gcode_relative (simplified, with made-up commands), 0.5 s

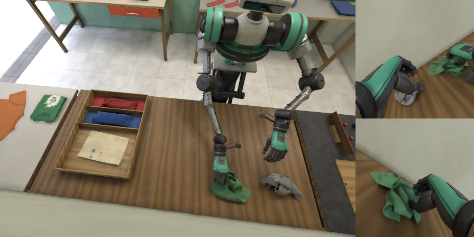R 739 -50 30, 58 10 -81, 81 2 58, 24, tips 15 26 124, 21 67 125, 4 64 126, -13 68 121, -28 68 109. L 617 135 167, 42 -14 -90, -90 8 -43, 26, tips 15 -26 124, 21 -68 125, 4 -67 125, -12 -68 122, -28 -70 109. Base. Camera 889 -288 962, -47 -5 -88, -12 99 1

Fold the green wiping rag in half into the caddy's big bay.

T1 G91 G1 X-5.4 Y-0.4 Z-1.6 A0.0 B0.0 C0.0 S7.6
T1 M100 (thumb) 0.2 7.9 0.0
T1 M100 (index) 0.0 -7.1 0.1
T1 M100 (middle) 0.0 -9.0 0.1
T1 M100 (ring) 0.0 -5.9 0.0
T1 M100 (little) -0.2 -7.8 0.0
T2 G91 G1 X0.0 Y0.0 Z0.0 A0.0 B0.0 C0.0 S26.5
